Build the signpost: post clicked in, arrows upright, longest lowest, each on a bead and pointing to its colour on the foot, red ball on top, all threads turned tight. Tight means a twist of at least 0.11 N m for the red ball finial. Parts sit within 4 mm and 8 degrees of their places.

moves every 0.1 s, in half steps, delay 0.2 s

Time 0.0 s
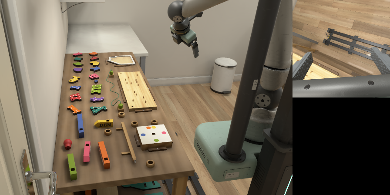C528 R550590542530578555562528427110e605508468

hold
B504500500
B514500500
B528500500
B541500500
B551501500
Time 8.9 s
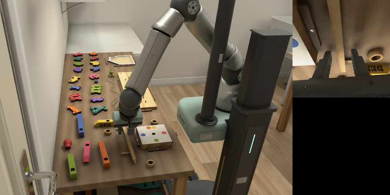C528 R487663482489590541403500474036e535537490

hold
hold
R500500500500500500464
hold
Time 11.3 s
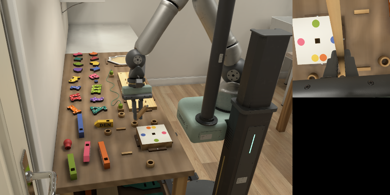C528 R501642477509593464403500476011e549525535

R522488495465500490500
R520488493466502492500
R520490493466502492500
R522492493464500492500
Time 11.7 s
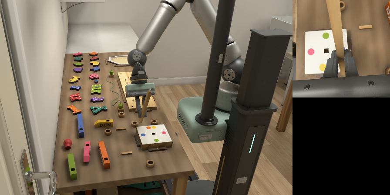C528 R505640476514580441403500476011e548532553

R522492493464500492500
R522492495466500492500
R524494495468500492500
R524496493472502493500
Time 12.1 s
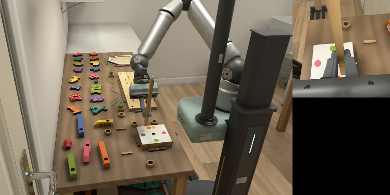C528 R510638474518560422403500477011e547545571

R522500495476502493500
R520510495484500495500
R518516495490500498500
R512512497
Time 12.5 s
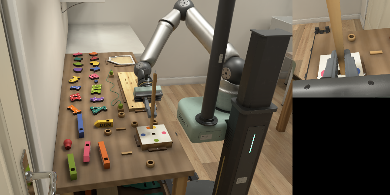C528 R515638473520544413403500477011e547558582

hold
hold
hold
R500504496500498498500
R500510494
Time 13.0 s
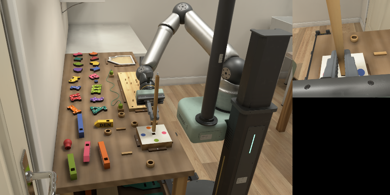C528 R516639473520543412403500478011e547560583

R500510496
R500508498
R502508498
R502508500
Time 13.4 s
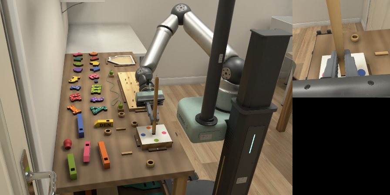C528 R517641472521542412403500477011e545562583

R500506502
R496508502
R498512500
R500514498
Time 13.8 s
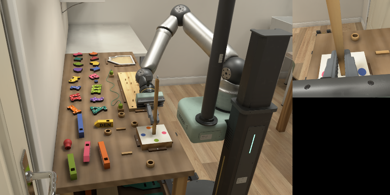C528 R517643472521542412403500477011e544563583

R502518500
R500520500
R500522500
R500522500
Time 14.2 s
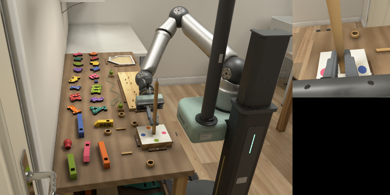C528 R517646472521542412403500477011e543566583

R500518500e494518504
R500518500
hold
hold
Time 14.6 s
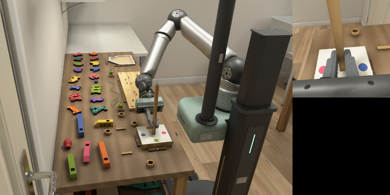C528 R517649472521541411403500477012e542569584

hold
R500514500
R500518500
hold
hold
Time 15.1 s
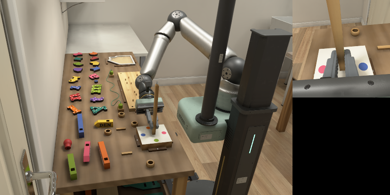C528 R517649472521541411403500477012e542570584

hold
R500514502
R500518502
hold
hold
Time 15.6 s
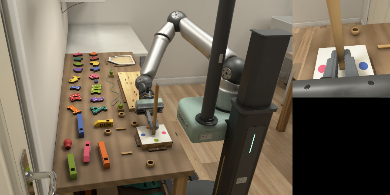C528 R517650472521541411403500477012e541571585

hold
R500514500
R500518500
hold
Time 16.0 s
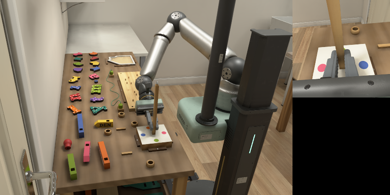C528 R517651472521541411403500477011e541571585

hold
hold
R500506500
R500500500
R500496500
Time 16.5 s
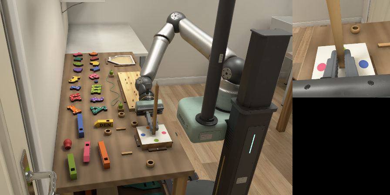C528 R517651472521541411403500477011e541571585

R500492500
hold
hold
hold
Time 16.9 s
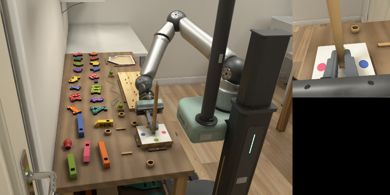C528 R516650472521543412403500477011e541569584

R500504500
R500508500
hold
R500502502500500498517
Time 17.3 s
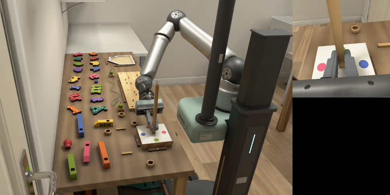C528 R516651472521542412403500477011e541570584

hold
hold
hold
R498498502
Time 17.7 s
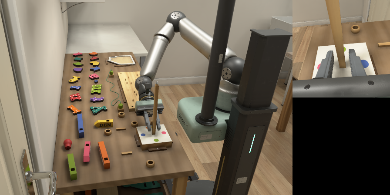C528 R517651472521542412403501477028e541570584

R495488520
R490476543500502502500
R483466559504508502500
R479466565508516502500
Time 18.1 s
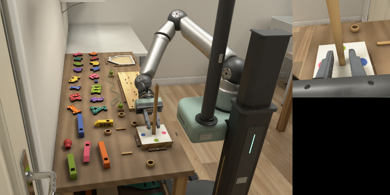C528 R515648478520543412402500478028e545567585

R481472559512524501500
R482480551514532501519
R480486547516534501500
R478490549518534499500e558452495
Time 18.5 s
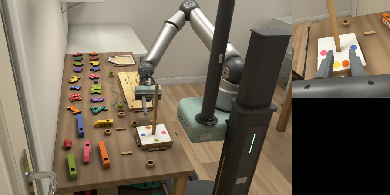C528 R511642490504550414400500495042e559554587

R478494547518532499500e550456490
R476498547516532497500
R474506545516534497500
R474514541516534497500
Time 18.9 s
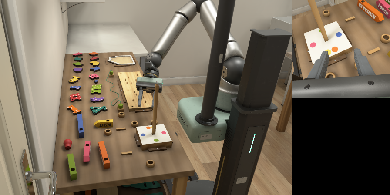C528 R506641500484561422402501521047e570544585

R480524531514528495500
R483532521512524495500
R488538509508516498500
R492536500504508498500
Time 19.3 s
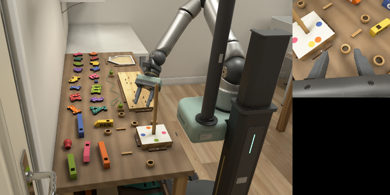C528 R501647508469570436410500543047e571540582

R496522498
hold
hold
hold
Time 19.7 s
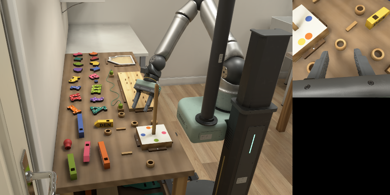C528 R500651508468571437411500545047e568544583

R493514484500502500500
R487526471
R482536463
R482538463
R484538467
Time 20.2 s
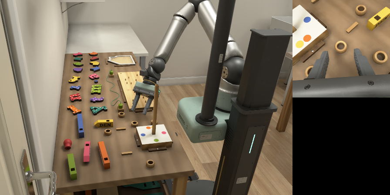C528 R498654503468571437411500546047e561549585

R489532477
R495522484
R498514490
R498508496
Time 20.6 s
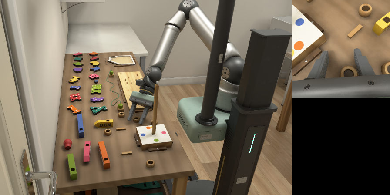C528 R495662497468571437411500546047e552558586

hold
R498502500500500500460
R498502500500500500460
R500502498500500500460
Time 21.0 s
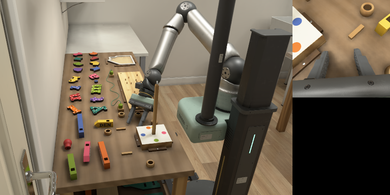C528 R495663496467571437411500546046e552559586

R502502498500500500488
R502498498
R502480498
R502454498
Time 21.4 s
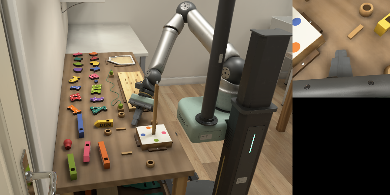C528 R495663496467571437411500546000e552559586

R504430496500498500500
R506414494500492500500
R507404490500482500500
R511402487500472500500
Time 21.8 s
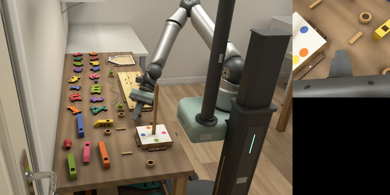C528 R496652495468571437411500545000e559544578

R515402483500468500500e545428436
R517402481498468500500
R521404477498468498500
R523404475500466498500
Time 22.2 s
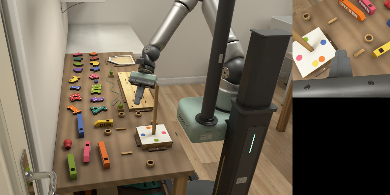C528 R498630492482571432403499526000e569526564

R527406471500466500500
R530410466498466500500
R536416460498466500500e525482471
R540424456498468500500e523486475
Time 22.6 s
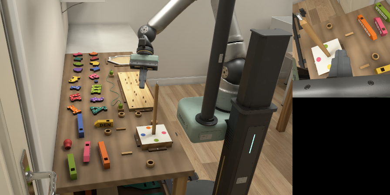C528 R504609486499571430400500501000e577518552

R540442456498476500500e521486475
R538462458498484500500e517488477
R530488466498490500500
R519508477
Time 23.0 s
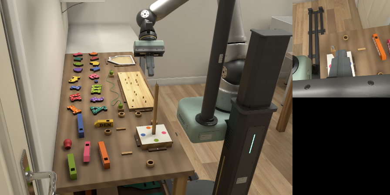C528 R513594477513571431402500481000e582514546

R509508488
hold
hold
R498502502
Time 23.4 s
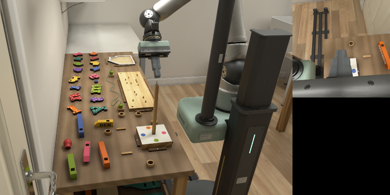C528 R517595472516571431402500478000e582514545

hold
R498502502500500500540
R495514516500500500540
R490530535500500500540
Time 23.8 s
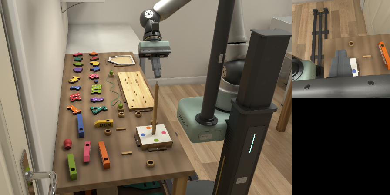C528 R516595473516571431402500478000e582514545

R485546553500504500517
R479554565502506500500
R478558575502506500500
R478558579500506500500
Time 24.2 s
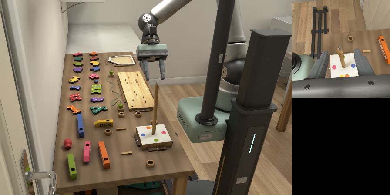C528 R514603481514570431402500480047e578518552

R478556579500508500500e481534557
R476556579500508500500e483536555
R474558579502508500500e482538549
R476558579502506500500
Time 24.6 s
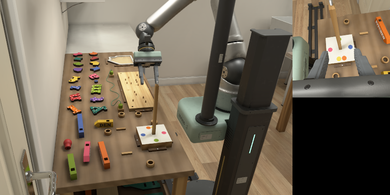C528 R509615499511570430401500485047e573525565

R478560577500506500500
R478564575500508500500
R479566569502508500500
R481568561502506500500
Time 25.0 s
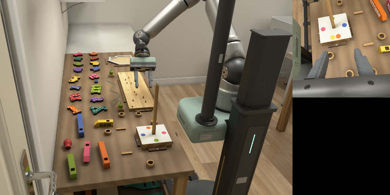C528 R503629516507570429401500490047e569535575

R484568545502506502500
R489564529
R495552512
R496538502
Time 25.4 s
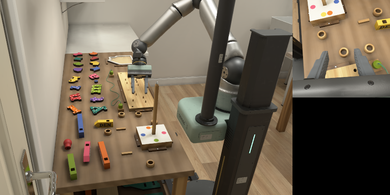C528 R499644528504571429400500495047e564545583

R498520498
hold
hold
hold
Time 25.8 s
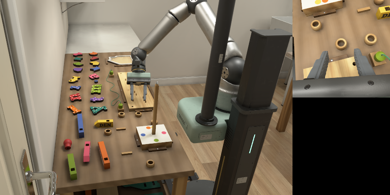C528 R499651529503571429400500495047e562548584

hold
R501512484
R502524466500502498500e484518505
R502534458e478524507
R504538458e472524503
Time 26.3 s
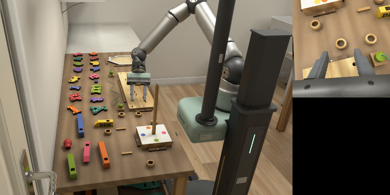C528 R499653526503571430400500495047e560550585

R502538464e474522501
R503532474e478520499
R501522484
R502514490
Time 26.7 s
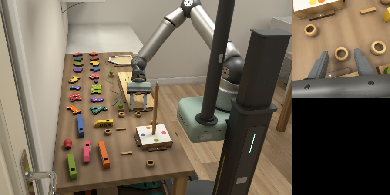C528 R499661518504571429400500496047e555555585

R500508494
hold
hold
R500500502500500500460
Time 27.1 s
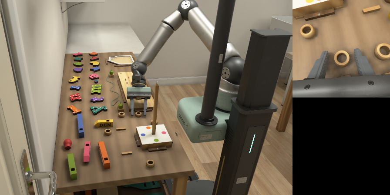C528 R500663516503571429400500496047e553556585

R500500502500500500460
R500500500500500500467
hold
hold
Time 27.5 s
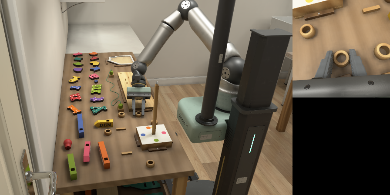C528 R500663516503571429400500496030e553556585

hold
R500474498
R502444496
R504420492
R505404486498498500500
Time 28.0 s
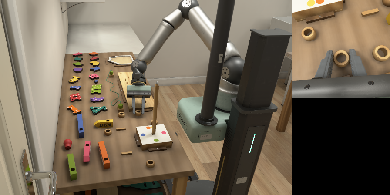C528 R500657516503571430400500496030e556551583

R509396480498494500500
R511394471498492500500e542440462
R512396465500492500500e540444458
R516400461500492500500
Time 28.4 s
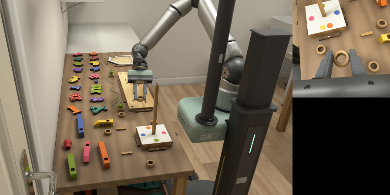C528 R501635511505571430400500492030e565537575

R520402451498492500500
R519404445498492498500
R521410441498490498500
R525416435498490500500e533462448
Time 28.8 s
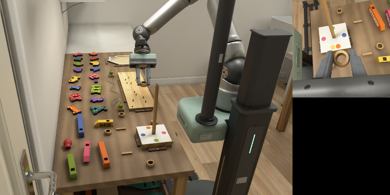C528 R505613501510571430401500487030e574524563

R528424427498492500500e533466448
R530436420498492500500e529470446
R528454423500494500500e522478453
R527472431500496500500
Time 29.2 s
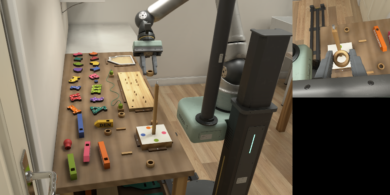C528 R511597485514571431402500480030e581516550

R521494447498498500500
R514510463
R505508482
hold
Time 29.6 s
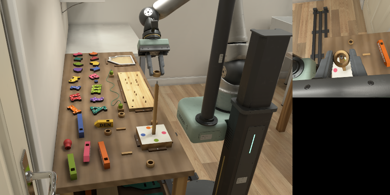C528 R516594473515571431402500478030e583514544

hold
hold
R500516500
R502532498
R500536498
